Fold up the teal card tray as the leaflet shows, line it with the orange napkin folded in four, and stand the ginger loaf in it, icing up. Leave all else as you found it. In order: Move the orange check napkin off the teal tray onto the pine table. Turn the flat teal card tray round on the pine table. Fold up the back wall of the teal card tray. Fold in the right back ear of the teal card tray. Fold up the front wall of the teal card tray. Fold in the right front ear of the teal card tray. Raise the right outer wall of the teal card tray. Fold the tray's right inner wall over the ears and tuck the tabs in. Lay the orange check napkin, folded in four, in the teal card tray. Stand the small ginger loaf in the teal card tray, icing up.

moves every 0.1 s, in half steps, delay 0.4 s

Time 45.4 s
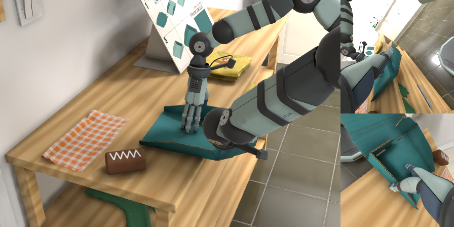C532 R519671528513592537467539414079t519537605i524623578m504635577r485622582e584587532 L534659454503600509468509406024t547412562i522380582m504371585r484377578e562567396

Ri500498503m499489514r500500499 Lt519528518i498513513m500511510r501507508
Ri500497504m498490514r500498502 Lt512553532i497521517m500524516r502511510
Rr500498503 Lt483572538i496526517m500527515r503522516
Lt451573526m500527510r504525515
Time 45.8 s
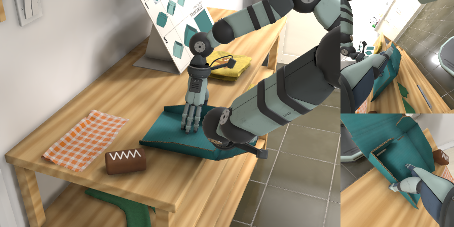C532 R519671528513592537467539414079t519538605i523623579m504636576r485623580e584587532 L534659454503600508468509406024t547413562i522380582m504371585r485378580e562567396

Lt457549510i499511505m500517504
Lt471526499r501510504
Lr500504501
L505502504502502501500t494501500i500507501m500503500r500504500
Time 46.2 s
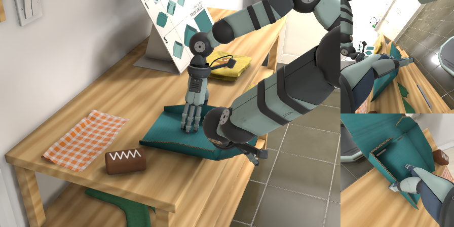C532 R519671528513592537467539414078t519537605i523621581m504635577r485623580e584587532 L534659454503600508468509406051t561460593i519400599m504393601r487390592e562566396

L536506513508508496500t497495501i500510502m500506501r500506500
L570512524515516493500t498491501i500508501m500509500r500508500
L585514530518520492500t499490500i500506500m500510500r500510500
L584516533518520492500t500496500i500504500m500510500r500506500
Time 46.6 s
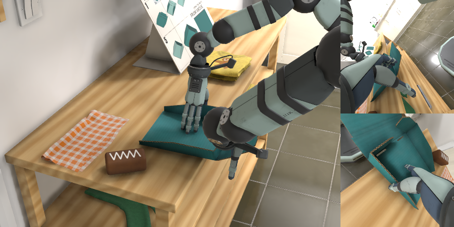C532 R519671528513592537467539414078t519537605i523621581m504635577r485622581e584587532 L534659454503600509467509406081t515509604i518411604m504410605r489410602e562567396

L569524545515514493500t500497500i500504500m500505500r500505500
L548532561515508493500t500497500m500501500r500504500
L531538571514504492500t500484500i500509500m500502500
L518540573513502494500t500499500i500501500m499501500
